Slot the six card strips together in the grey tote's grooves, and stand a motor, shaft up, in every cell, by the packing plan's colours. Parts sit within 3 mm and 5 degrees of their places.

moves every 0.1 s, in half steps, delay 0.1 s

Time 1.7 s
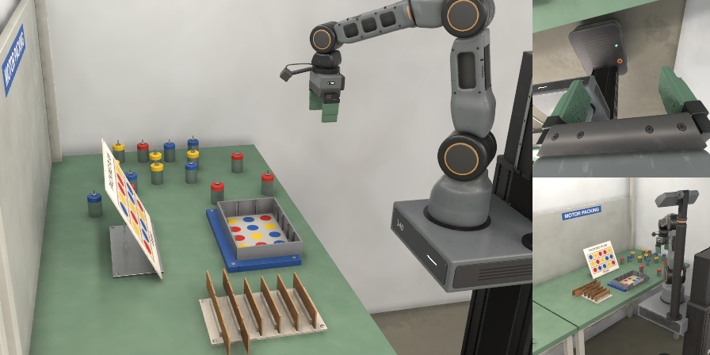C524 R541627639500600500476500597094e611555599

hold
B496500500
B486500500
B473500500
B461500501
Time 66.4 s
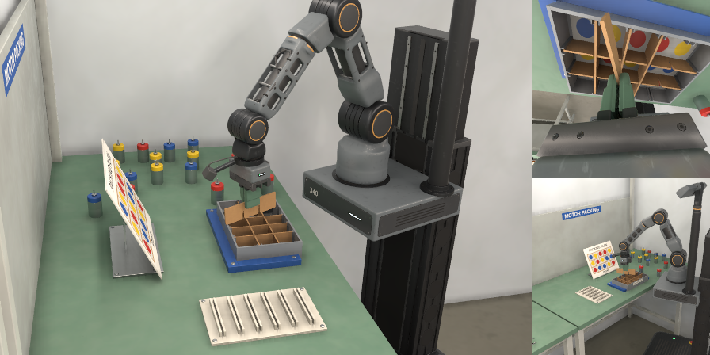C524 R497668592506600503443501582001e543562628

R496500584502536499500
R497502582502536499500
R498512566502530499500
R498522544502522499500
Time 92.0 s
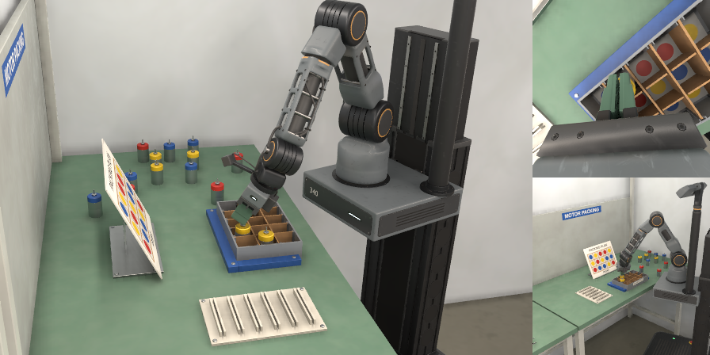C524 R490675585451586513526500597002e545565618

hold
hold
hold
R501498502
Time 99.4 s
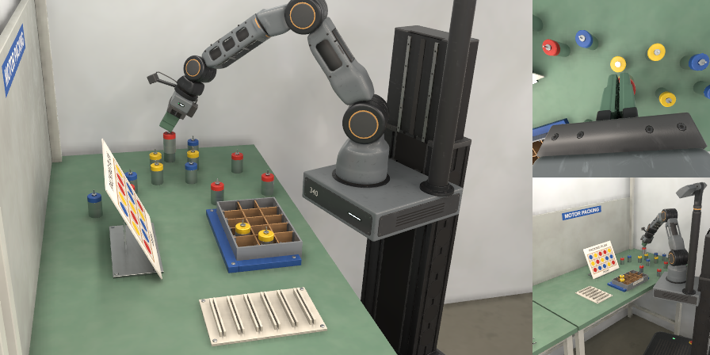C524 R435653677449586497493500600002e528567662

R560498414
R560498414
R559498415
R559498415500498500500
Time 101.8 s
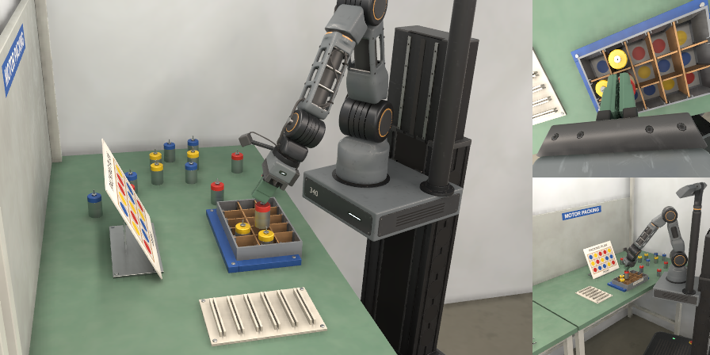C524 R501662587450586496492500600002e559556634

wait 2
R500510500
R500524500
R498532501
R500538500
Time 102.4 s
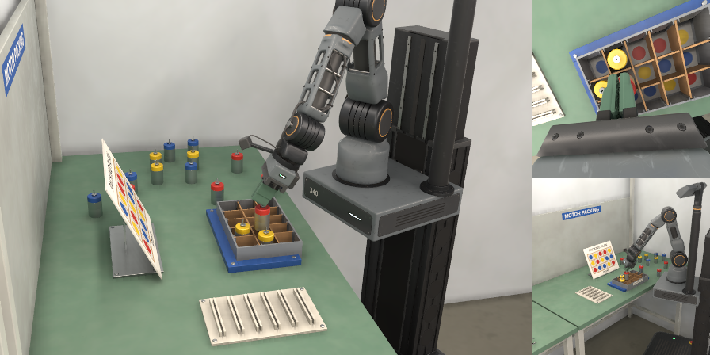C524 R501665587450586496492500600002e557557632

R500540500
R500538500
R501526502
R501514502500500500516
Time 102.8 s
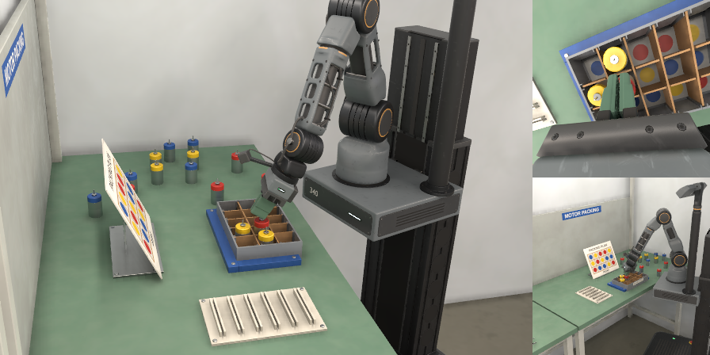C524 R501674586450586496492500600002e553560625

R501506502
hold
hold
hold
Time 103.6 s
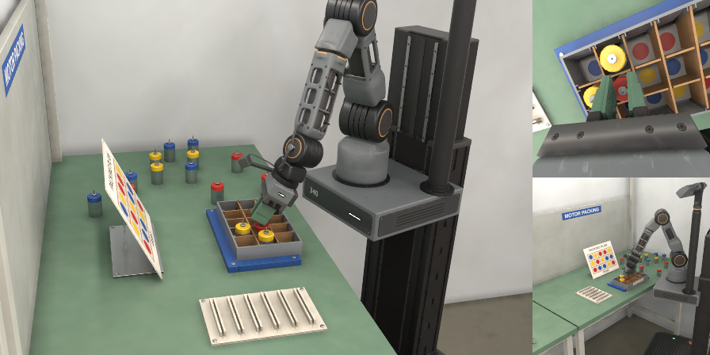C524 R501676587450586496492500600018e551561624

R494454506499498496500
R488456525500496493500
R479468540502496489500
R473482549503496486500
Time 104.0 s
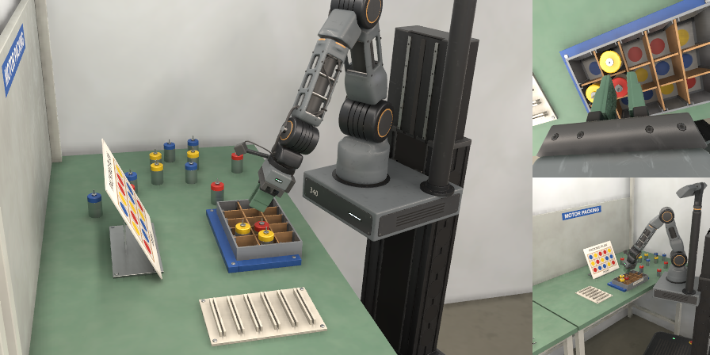C524 R499668590454589495491500600018e555558631

R472492555502494484500
R471498558501494487500
R470502556501496487500
R471504558503496486500
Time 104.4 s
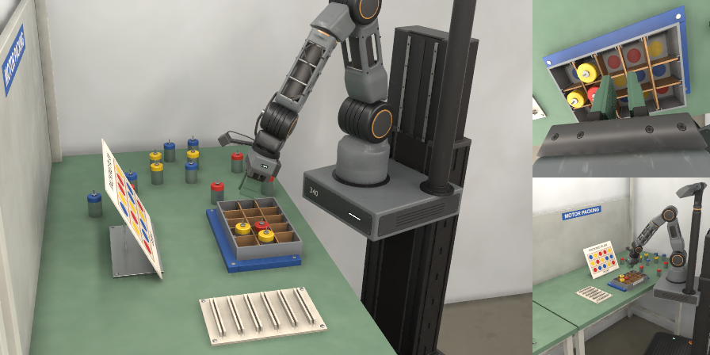C524 R493666602464593495487501599018e555556638

R468502560504494485500
R465502569503492483500
R462502576504492481500
R457502584506492479500
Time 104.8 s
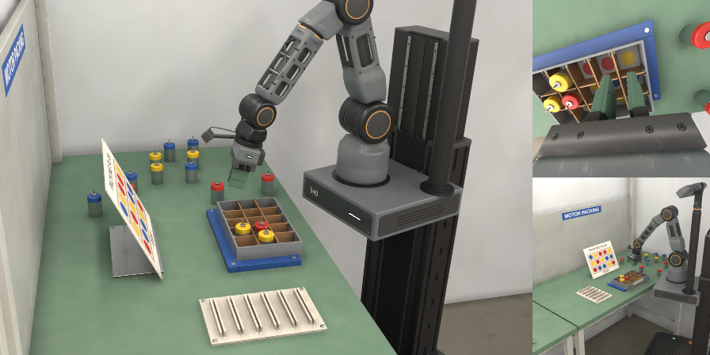C524 R485667617476597495483501599018e551557641

R455504590506492479500
R454504593506492479500
R457506587506492479500
R466512568505494482500
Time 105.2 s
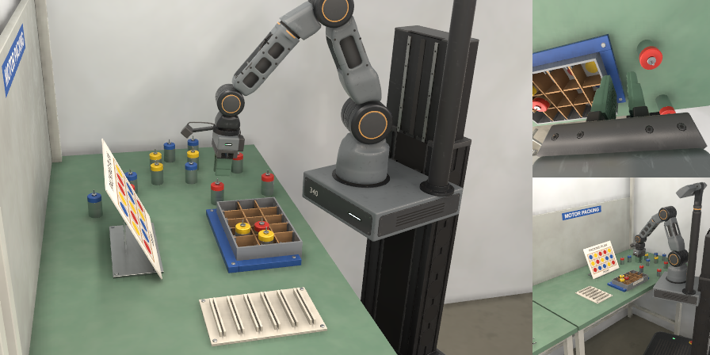C524 R475667636492600497477501597018e541560645

R478518546504496488500
R490512521
R497504507
R500500500503498501500
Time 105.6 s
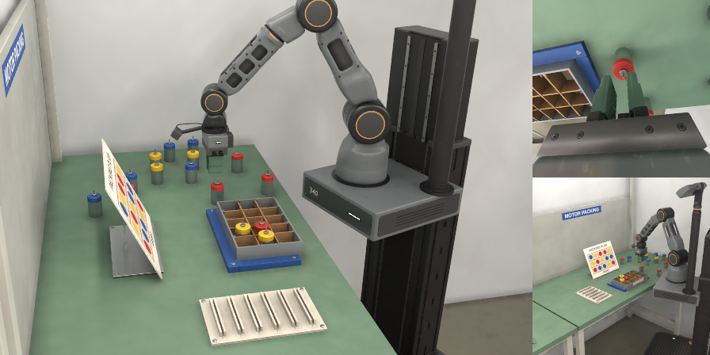C524 R471670644499600499475501597018e533563648

hold
hold
R498518501500502500500
R497536502
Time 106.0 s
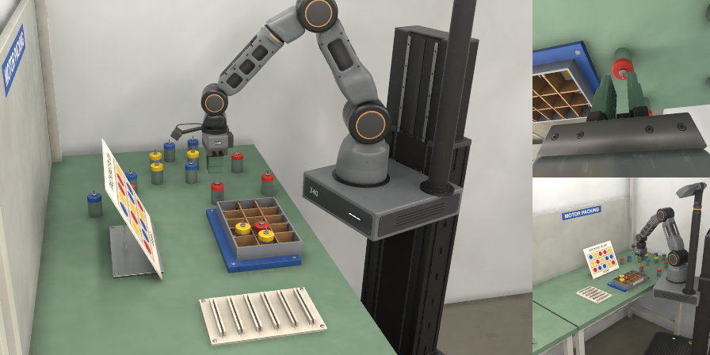C524 R471670644499600500474500597018e533563648

R498540501
R500534500
R500520500
R500508500
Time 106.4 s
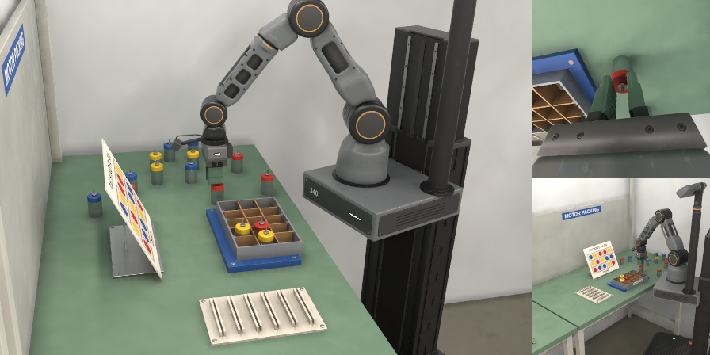C524 R471678645499600500475500597018e528566648

hold
R502498499500500500482
R500498500
hold
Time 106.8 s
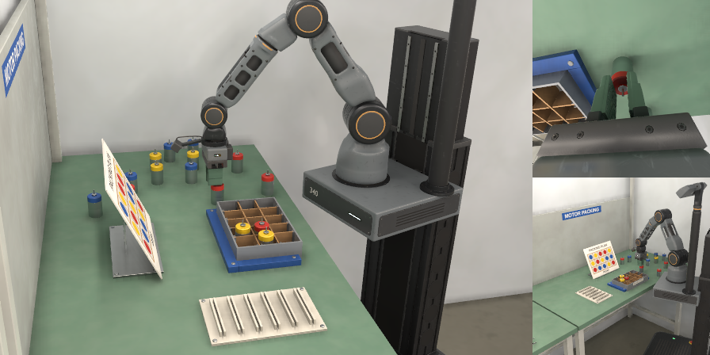C524 R471679645499600500475500597018e527567648

hold
hold
hold
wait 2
R500476500
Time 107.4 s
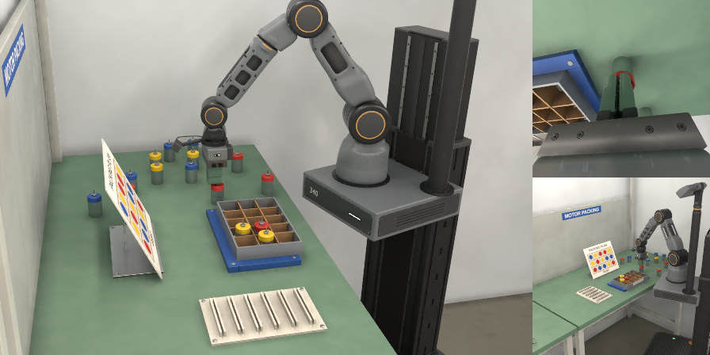C524 R471679645499600500475500597002e527567648

R499448498
R502422492
R507412481
R513420458
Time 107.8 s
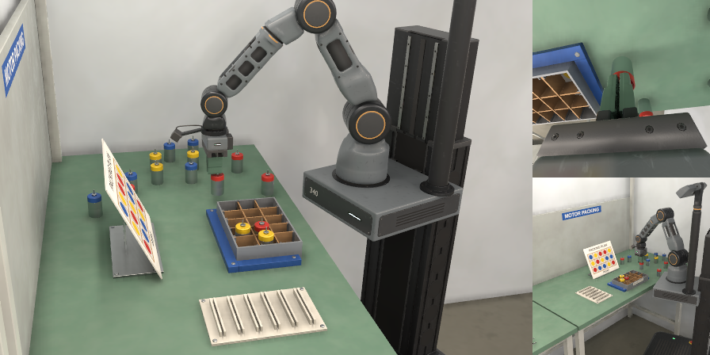C524 R471669644499600500475500597002e534563648

R521440433
R527466417
R529486411
R529496406
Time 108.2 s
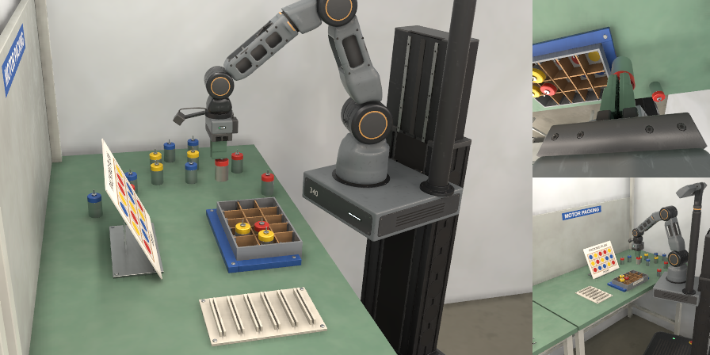C524 R476655631499600500475500597002e544559645

R530500405
R530502405
R532506407
R529518413
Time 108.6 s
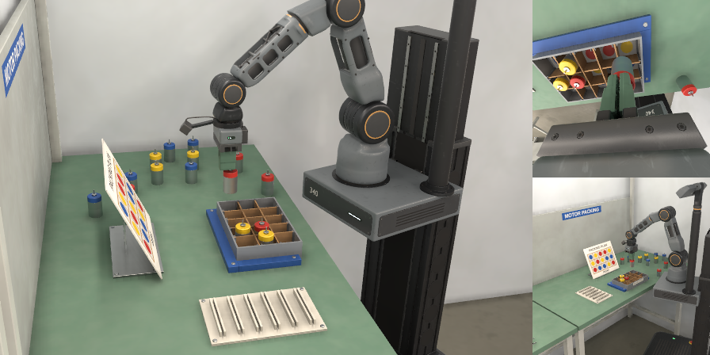C524 R482655610499600500475500597002e546558639

R523530427
R513540455
R507542481
R504528495
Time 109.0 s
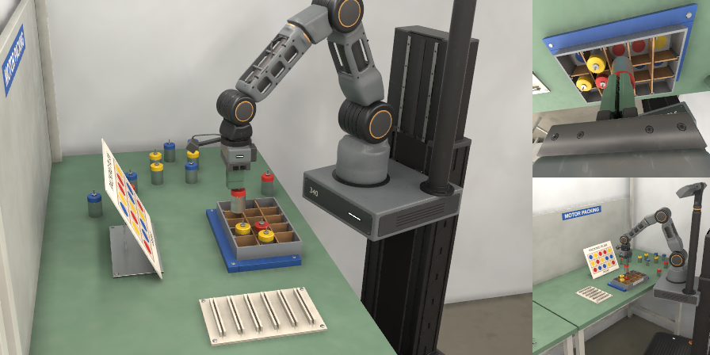C524 R487661595499600500475500597002e543561632

hold
R500500500
hold
hold
hold
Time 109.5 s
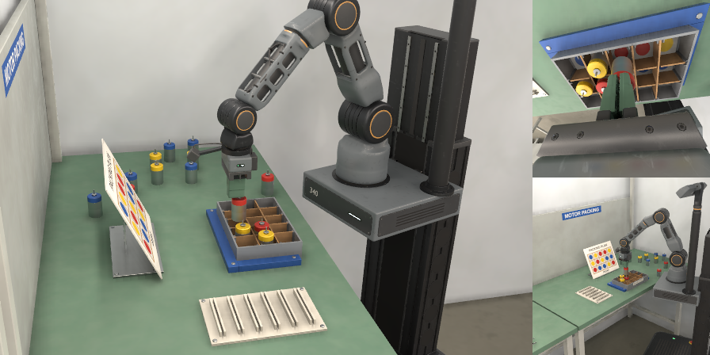C524 R488665594500600500475500597002e542562631

R500510500
R500522500
R499532498
R502538499
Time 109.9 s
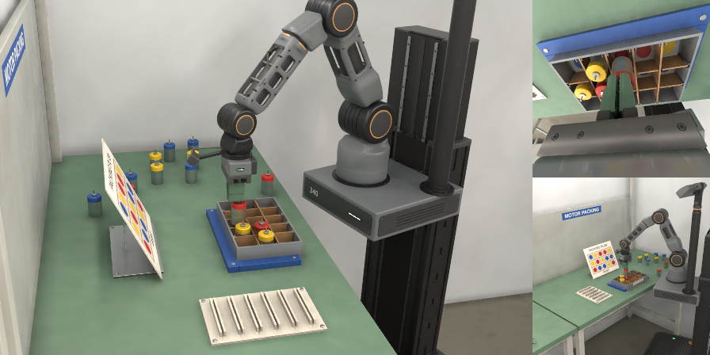C524 R488668594499600500475500597002e540563630

R500538500
R500534500
R501524502
R501516502500500500516
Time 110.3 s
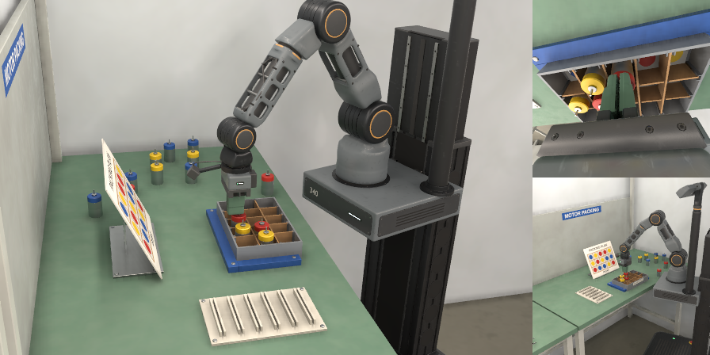C524 R488676594500600500475500597002e536566627

hold
hold
hold
hold
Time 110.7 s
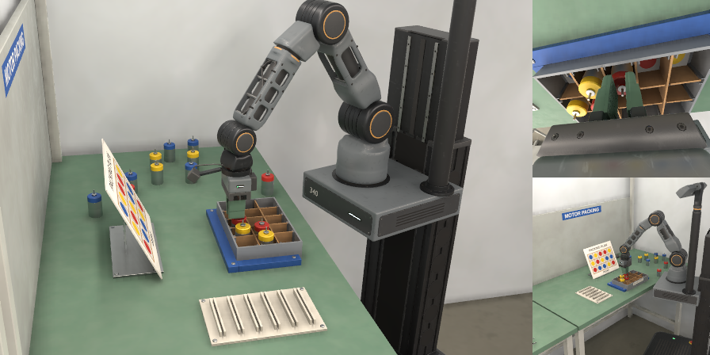C524 R488678594499600500475500597018e535566626

hold
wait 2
R501476502500494500500
R503452508500486500500
R508452526499476503500
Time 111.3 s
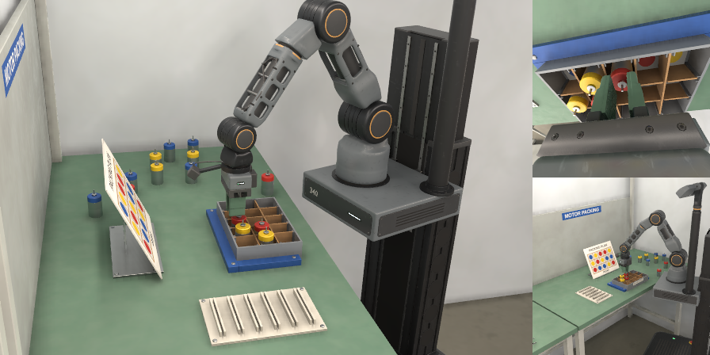C524 R488674595499600500472500596018e536565627

R511468541498468504500
R514482550498464504500
R517490554499464503500
R516494557499464503500
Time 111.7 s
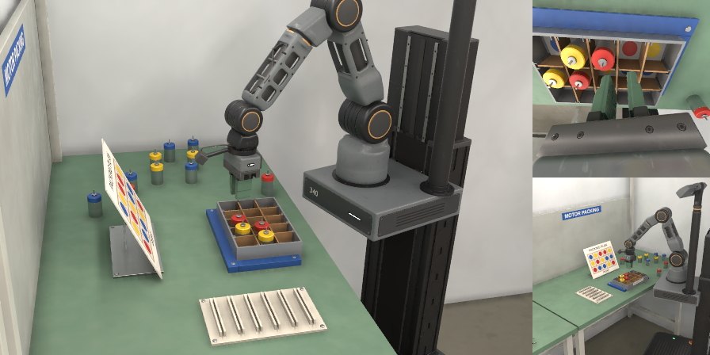C524 R491668604497600498449500586018e544560634

R516498557498464504500
R518498555497462502500
R518498555498462501500
R515498555498464504500
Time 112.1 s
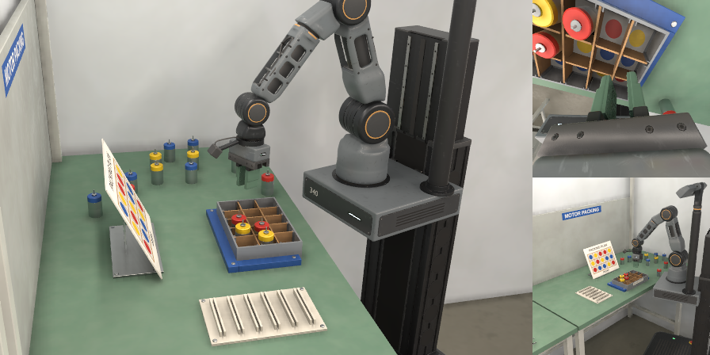C524 R494667617496600495427500568018e549557641

R516500557498464504500
R518500555498462501500
R518498555498462501500
R518498555497462502500
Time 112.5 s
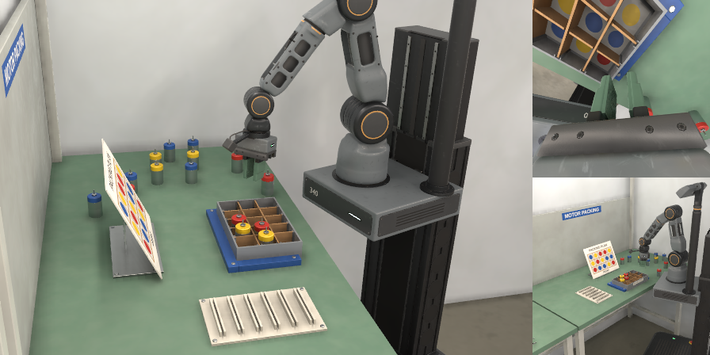C524 R498667629496600492411500545018e554555646

R518498555497464502500
R518500555497464499500
R518500555497462499500
R518500555496462501500
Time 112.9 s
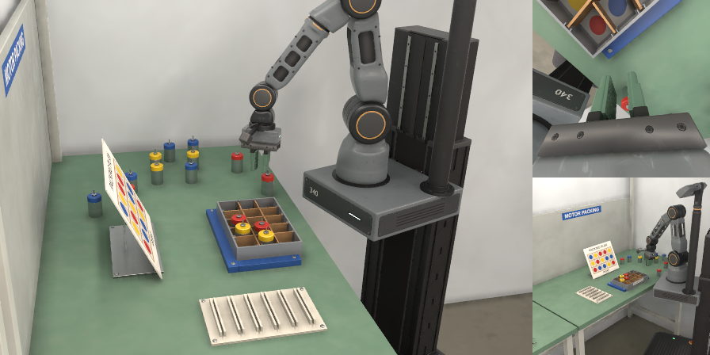C524 R502667641498599487402500519018e559555650

R519498557496462501500
R519498557497462499500
R517502554498464501500
R515510548498468501500
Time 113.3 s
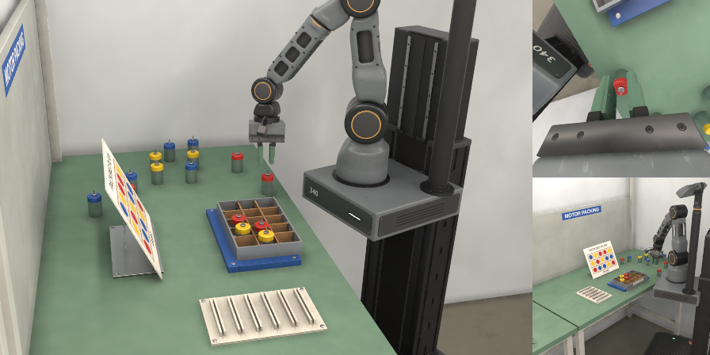C524 R506667654501599484400500490018e560554652

R514516539499474498500
R507510522499484498500
hold
R500500500
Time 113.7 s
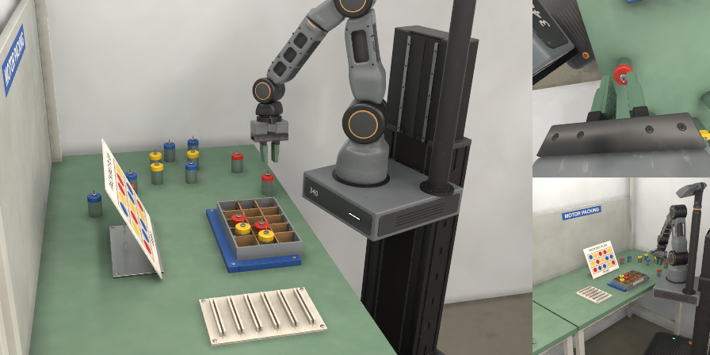C524 R508669661504598483403499474018e557555654

hold
R500504500
R500520500
R498536501
R498542501
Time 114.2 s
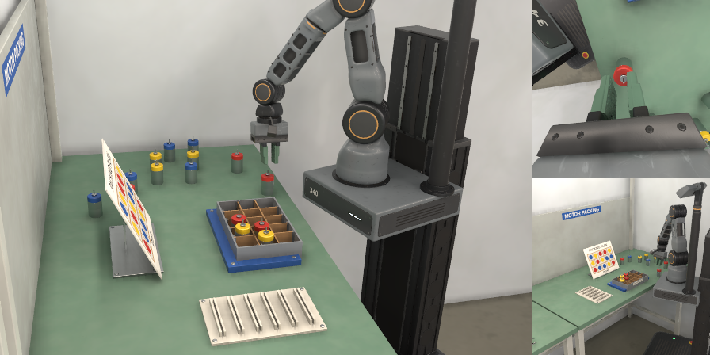C524 R508670661504598483403499475018e555555655

R500536500
R500520500
hold
hold
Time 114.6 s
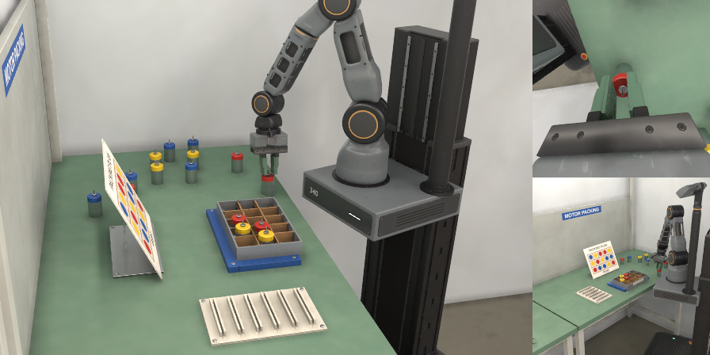C524 R508678661504598483403500475018e548557657

R500500500503500501482
R500500500
R500500500500500500500
hold
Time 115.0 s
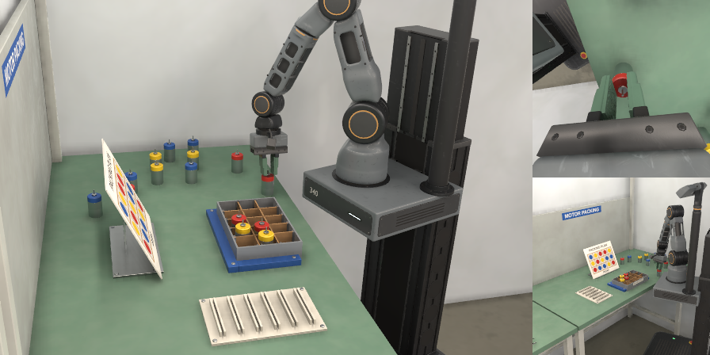C524 R508678661504599484403500475018e548557657

hold
hold
hold
hold
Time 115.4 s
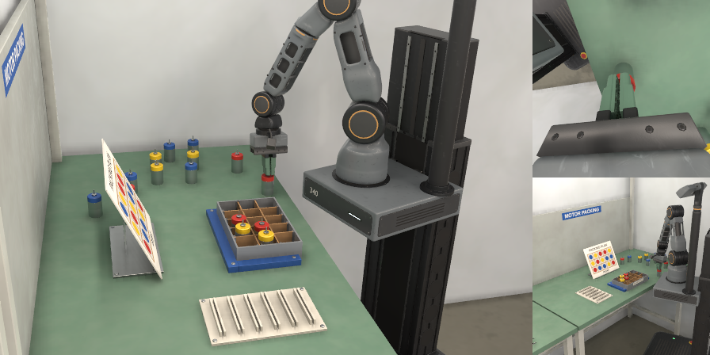C524 R508678661504599484403500475002e548557657

R500470500
R499438498500502500500
R495416489500512500500
R487408473500522500500
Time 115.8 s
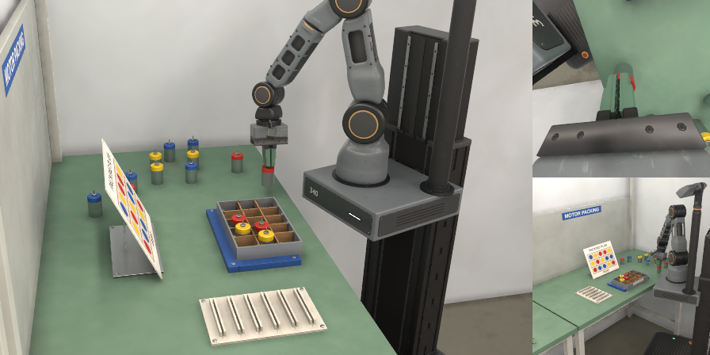C524 R508669660504599484403500477002e555555655

R476422446500528500500
R469448422500530500500
R462472407498530501500
R461490401498530501500
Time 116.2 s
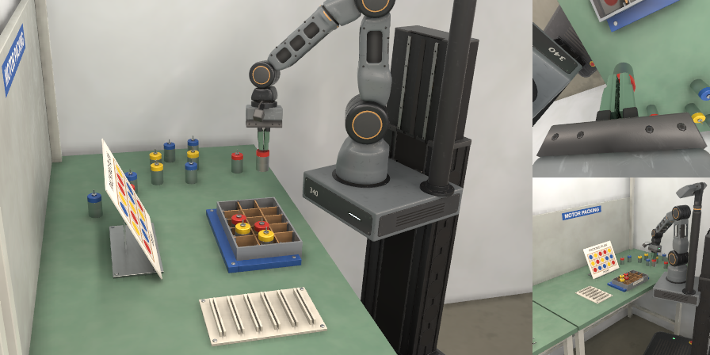C524 R503655647500599484400500498002e568554650

R460500397497530499500
R458502398497530499500
R458502398498530501500
R459504400500528500500
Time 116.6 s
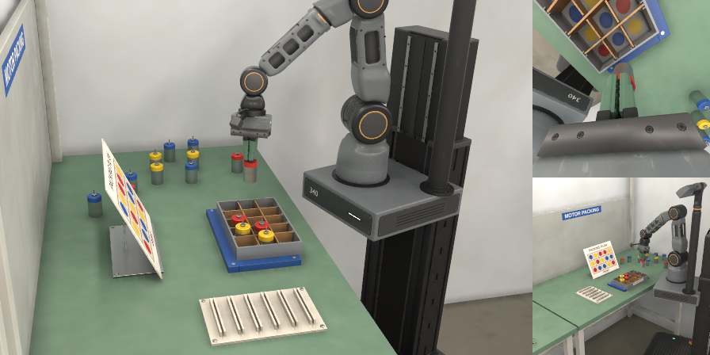C524 R495654628497599483402500518002e562554649

R463516405500528500500
R466530417498526501500
R478542445498520501500
R491546475498512501500
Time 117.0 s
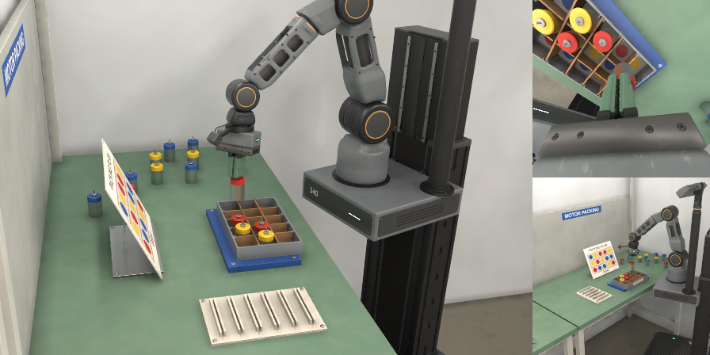C524 R487657607494599485407500538002e551557642

R497530492
R499510498500502500500
hold
hold
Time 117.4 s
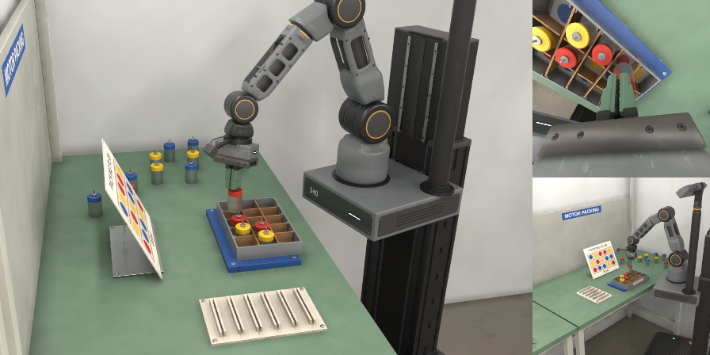C524 R486664604492598484410500543002e546559638

R500512500
R502524499
R501532497
R500536500
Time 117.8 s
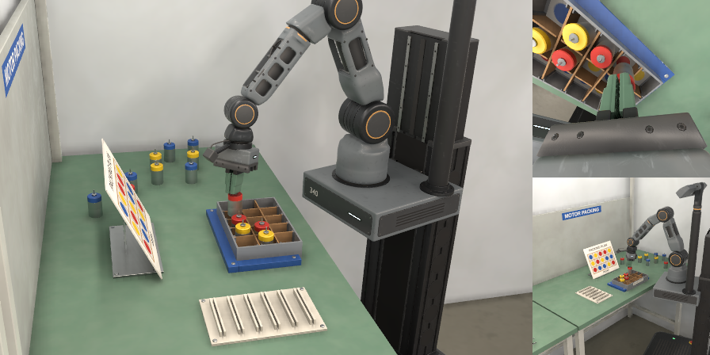C524 R486667603492598484410500543002e544559638

R501540502
R501538502
R500526500
R500514500500498500515
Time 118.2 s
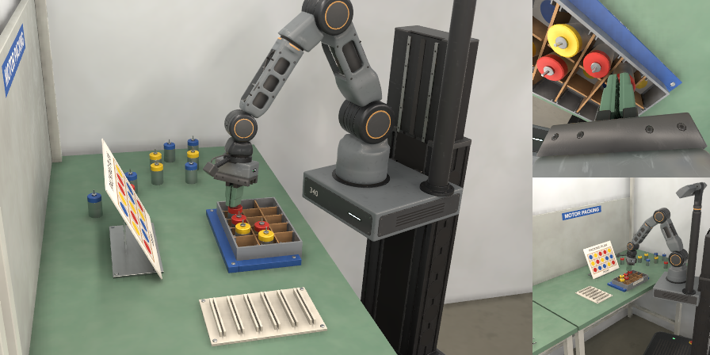C524 R486676603492598484410500543002e538562635

R500506500
hold
hold
hold
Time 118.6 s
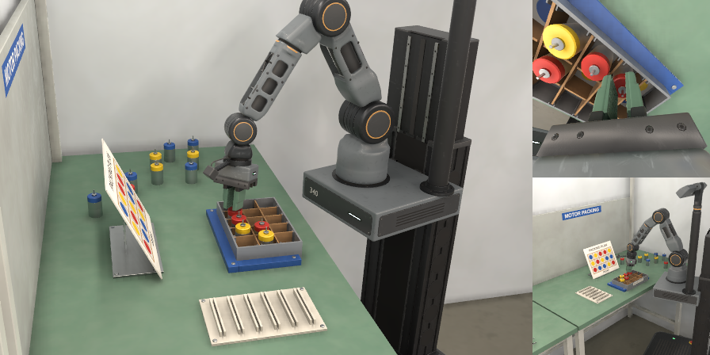C524 R486677603493599484409500542017e537563634

hold
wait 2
R498474501498502501500
R489452505497502502500
R465452519492502503500
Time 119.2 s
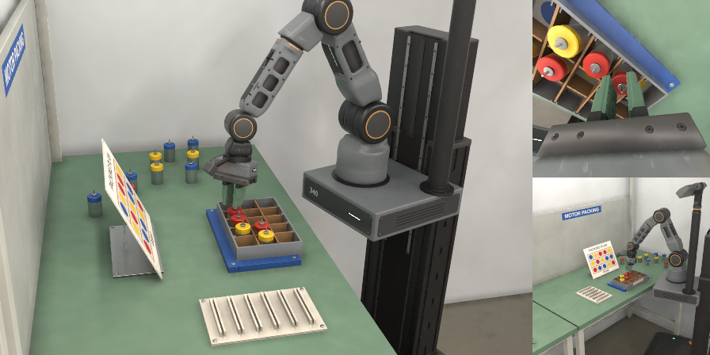C524 R485675603492598484410500543017e539562635

R436464533491504504500
R417480546487506506500
R409494551486506507500
R405500552486504507500
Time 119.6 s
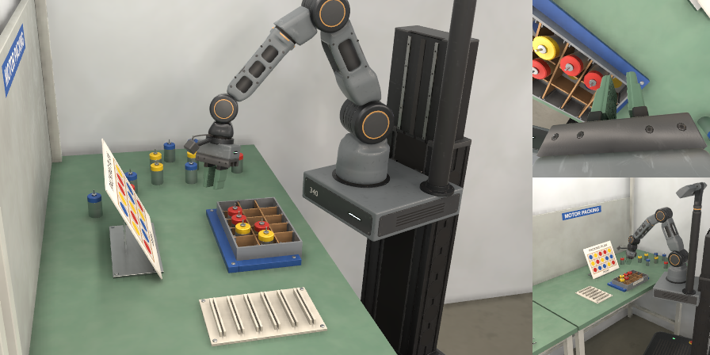C524 R471667611487596476411500546017e538562640

R403500550487504509500
R403500546487506509500
R400500541487506509500
R395500534487506509500
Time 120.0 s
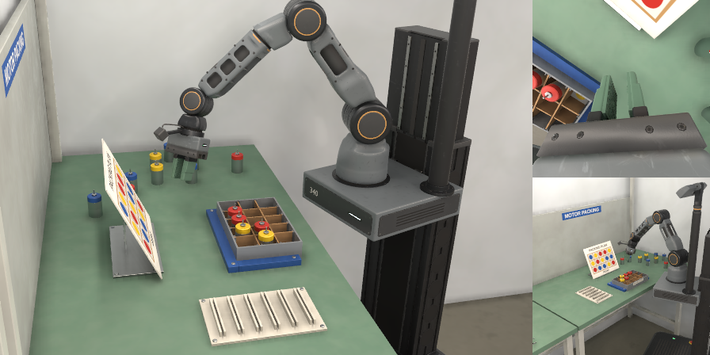C524 R452666621482593467413500549017e526568645

R395498527487506509500
R393498516487506509500
R392500507487506509500
R390500497487506509500
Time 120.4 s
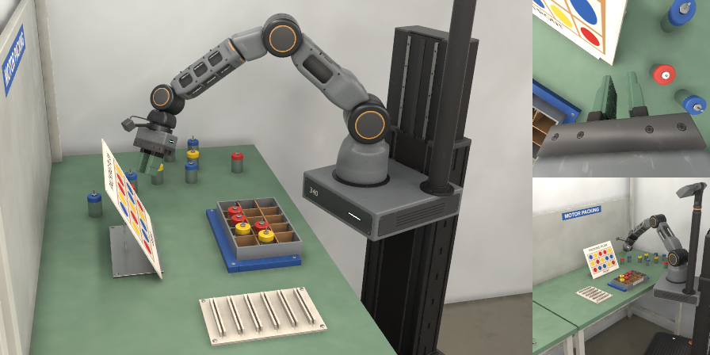C524 R425666627474587458415500553017e512579649

R390498487488506511500
R392500476486508512500
R402504469487506509500
R429516473490504507500
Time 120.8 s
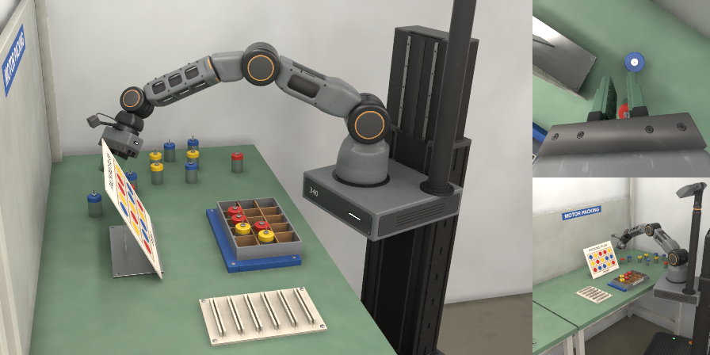C524 R401665624466580451417500556017e500598650

R455526479493504507500
R479520487
hold
hold
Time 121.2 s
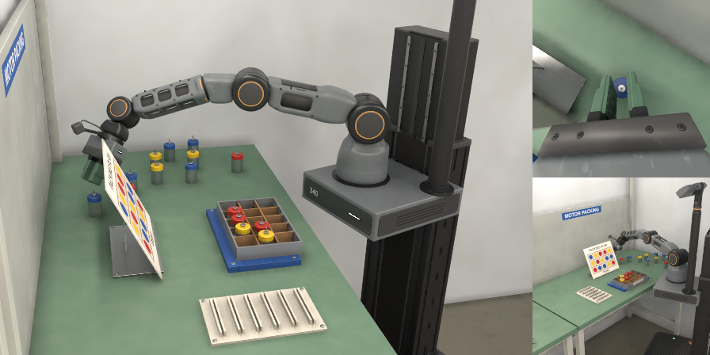C524 R393669620463577448418500558017e494614649

hold
R501508494
R501518490
R502526492
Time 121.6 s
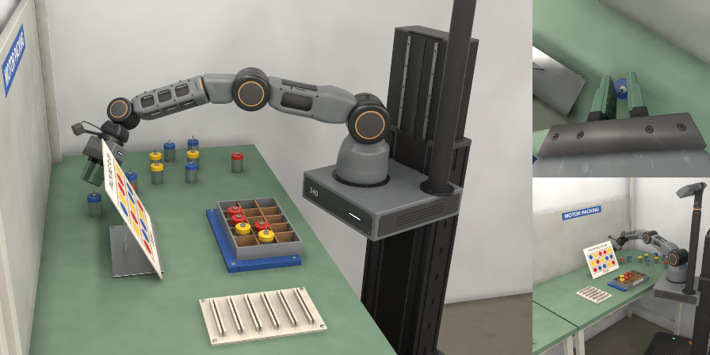C524 R393671619463577448418499558017e494614648

R501526497
R500516500
hold
R500500500
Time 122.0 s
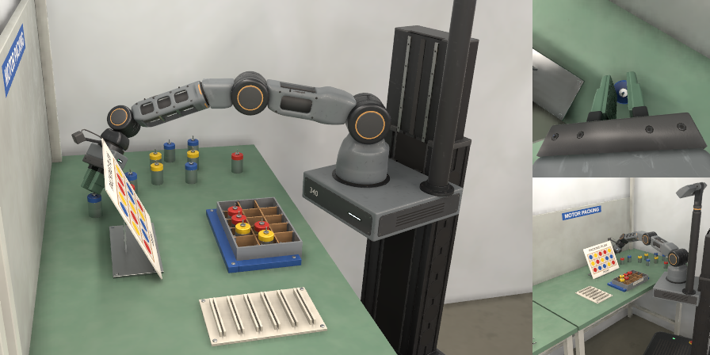C524 R393675619463577448418499558017e494617648

R500500500499500498483
hold
hold
hold
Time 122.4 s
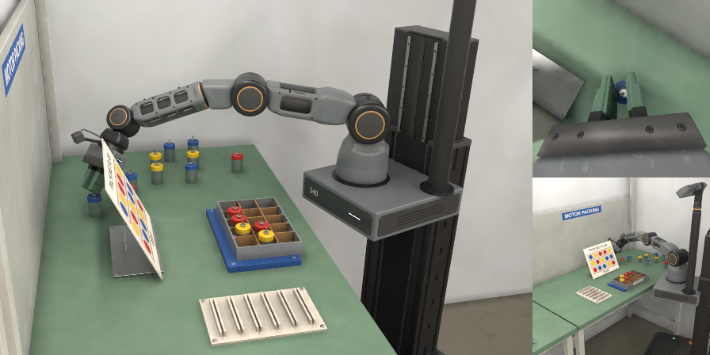C524 R393675619463577447418500558011e493618648

hold
hold
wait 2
R500472500
R501442502500502500500
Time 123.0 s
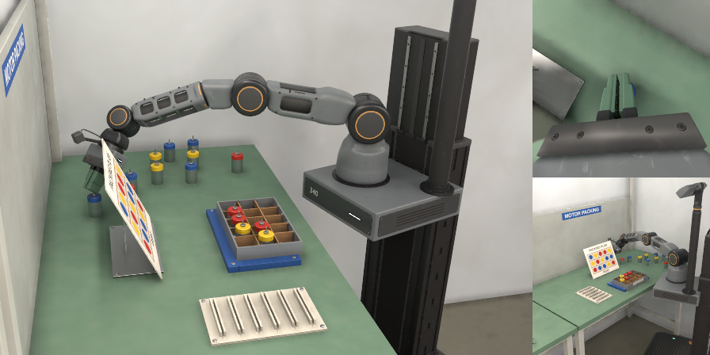C524 R393675619463577448418500558002e493617648

R511416512501508502500
R522408522500516500500
R532400527500520500500
R539402527500520500500
